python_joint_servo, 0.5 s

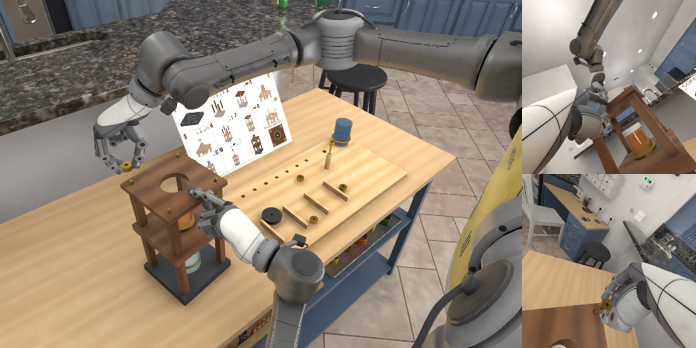R joints 84 23 -74 79 68 -55 31, 732 125 354, 0 0 -100, 68 73 0, 14, tips 16 35 133, 26 66 135, 6 65 135, -11 47 60. L joints 18 30 -65 106 -71 -73 97, 570 90 254, 87 6 -49, -49 -4 -87, 0, tips 27 -85 102, 31 -116 132, 5 -44 70, -11 -40 63. Torso joints 860. Base. Camera 186 463 836, 42 -64 -65, -83 -56 2
right.servo_j([1.461, 0.397, -1.288, 1.376, 1.189, -0.955, 0.534])
right.gripper.move(0.014)
right.move_thumb(0.016, 0.035, 0.133)
right.move_index(0.026, 0.066, 0.135)
right.move_middle(0.006, 0.065, 0.135)
right.move_ring(-0.011, 0.047, 0.060)
left.servo_j([0.322, 0.519, -1.129, 1.854, -1.235, -1.282, 1.692])
left.gripper.move(0.000)
left.move_thumb(0.027, -0.085, 0.102)
left.move_index(0.031, -0.116, 0.132)
left.move_middle(0.005, -0.044, 0.070)
left.move_ring(-0.011, -0.040, 0.063)
torso.move(0.860)
base.move(0.000, 0.000, 0.000)

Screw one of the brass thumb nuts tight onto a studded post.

right.servo_j([1.433, 0.388, -1.300, 1.379, 1.155, -0.938, 0.548])
right.gripper.move(0.000)
right.move_thumb(0.014, 0.053, 0.127)
right.move_index(0.023, 0.054, 0.131)
right.move_middle(0.006, 0.058, 0.132)
right.move_ring(-0.011, 0.046, 0.060)
left.servo_j([0.320, 0.522, -1.127, 1.859, -1.215, -1.279, 1.676])
left.move_thumb(0.028, -0.085, 0.102)
left.move_index(0.028, -0.095, 0.136)
left.move_middle(0.006, -0.043, 0.069)
left.move_ring(-0.011, -0.040, 0.064)
